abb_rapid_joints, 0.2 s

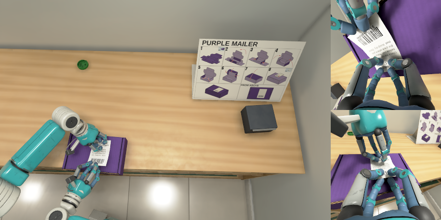R joints 63 -1 -79 80 -8 -92 -138, 511 78 927, 92 -4 -38, -26 -79 -55, 15, tips 0 -15 123, 14 0 123, 0 14 123, -15 0 123. L joints 76 9 -31 19 66 -87 -41, 601 95 909, -11 -36 -93, -55 80 -24, 18, tips 0 16 123, 16 0 123, 0 -16 123, -15 0 123. Torso joints 481. Base. Camera 503 -214 1845, 32 10 -94, 31 -95 1
T_ROB_R: MoveAbsJ [62.7,-0.7,-79.4,79.5,-8.2,-91.9,-137.7], vmax, fine, tool0;
T_ROB_R: g_MoveTo 15.5;
T_ROB_R: Set_thumb [0.0,-14.6,123.0];
T_ROB_R: Set_index [14.3,0.0,123.0];
T_ROB_R: Set_middle [0.0,14.2,123.2];
T_ROB_R: Set_ring [-14.6,0.0,123.3];
T_ROB_L: MoveAbsJ [75.8,9.4,-30.8,19.4,66.1,-87.0,-41.0], vmax, fine, tool0;
T_ROB_L: g_MoveTo 17.8;
T_ROB_L: Set_thumb [0.0,15.5,122.5];
T_ROB_L: Set_index [16.0,0.0,123.1];
T_ROB_L: Set_middle [0.0,-15.7,123.0];
T_ROB_L: Set_ring [-14.8,0.0,122.6];
Set_torso [480.5];
Set_base [0.0,0.0,0.0];

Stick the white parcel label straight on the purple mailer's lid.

T_ROB_R: MoveAbsJ [62.4,-0.4,-79.7,80.6,-8.4,-92.7,-137.6], vmax, fine, tool0;
T_ROB_R: g_MoveTo 16.0;
T_ROB_R: Set_thumb [0.0,-14.8,123.0];
T_ROB_R: Set_index [15.0,0.0,123.1];
T_ROB_R: Set_middle [0.0,14.1,123.2];
T_ROB_R: Set_ring [-14.0,0.0,123.3];
T_ROB_L: MoveAbsJ [77.5,7.8,-30.6,13.0,66.3,-85.2,-44.2], vmax, fine, tool0;
T_ROB_L: g_MoveTo 26.6;
T_ROB_L: Set_thumb [0.0,24.2,126.5];
T_ROB_L: Set_index [15.6,0.0,123.3];
T_ROB_L: Set_middle [0.0,-15.5,123.3];
T_ROB_L: Set_ring [-39.7,0.0,128.5];
Set_base [-0.2,0.0,0.0];
